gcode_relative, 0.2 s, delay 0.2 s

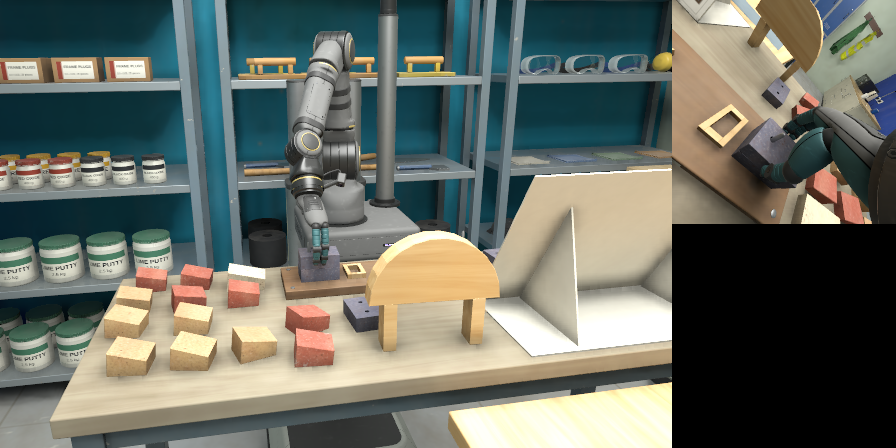R 417 -109 64, 0 0 -100, 100 -1 0, 44, tips 13 10 104, 18 67 105, 3 67 105. Base. Camera 1356 -249 423, -94 17 -30, 19 98 -1

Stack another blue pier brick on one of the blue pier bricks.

G91 G1 X0.1 Y-0.2 Z13.0 A0.0 B0.0 C0.0 S53.1
M100 (thumb) 0.6 -4.9 0.1
M100 (index) 0.3 3.6 0.0
M100 (middle) -0.1 3.0 0.1
